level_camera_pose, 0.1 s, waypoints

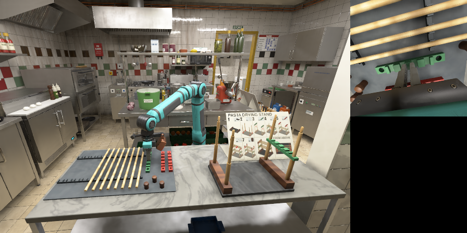R -156 548 799, 0 100 0, -8 0 100, 9. Base. Camera 589, 0 34 94, 100 0 0
R461637450500600500492500600009 B500500500

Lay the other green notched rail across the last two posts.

R461634450499600500491500600022 B501499500
